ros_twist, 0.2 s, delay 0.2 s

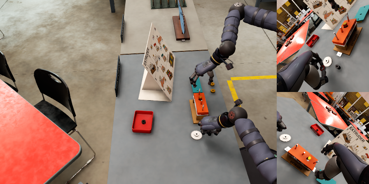R 483 -49 998, 0 0 -100, 94 34 0, 64, tips 15 7 124, 23 86 125, 6 86 125, -10 40 64, -21 39 58. L 426 190 907, 0 0 -100, -96 27 0, 7, tips 18 -31 107, 19 -62 108, 6 -44 67, -10 -40 59, -21 -39 54. Base. Camera 488 973 1923, 23 -68 -70, -96 -25 -7

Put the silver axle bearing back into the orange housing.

right_twist: {linear: {x: 0.028, y: -0.212, z: -0.058}, angular: {x: 0.00, y: 0.00, z: 0.34}}
right_gripper: {position: 0.063}
right_thumb: {thumb_x: 0.000, thumb_y: 0.000, thumb_z: 0.000}
right_index: {index_x: 0.000, index_y: 0.000, index_z: 0.000}
right_middle: {middle_x: 0.000, middle_y: 0.000, middle_z: 0.000}
right_ring: {ring_x: 0.000, ring_y: 0.000, ring_z: 0.000}
right_little: {little_x: 0.000, little_y: 0.000, little_z: 0.000}
left_twist: {linear: {x: 0.050, y: -0.183, z: 0.110}, angular: {x: -0.01, y: 0.00, z: -0.04}}
left_gripper: {position: 0.000}
left_thumb: {thumb_x: 0.000, thumb_y: 0.000, thumb_z: 0.000}
left_index: {index_x: 0.000, index_y: 0.000, index_z: 0.000}
left_middle: {middle_x: 0.000, middle_y: 0.000, middle_z: -0.007}
left_ring: {ring_x: 0.000, ring_y: 0.000, ring_z: 0.000}
left_little: {little_x: -0.001, little_y: -0.001, little_z: -0.005}
cmd_vel: {linear: {x: 0.000, y: 0.000}, angular: {z: 0.00}}
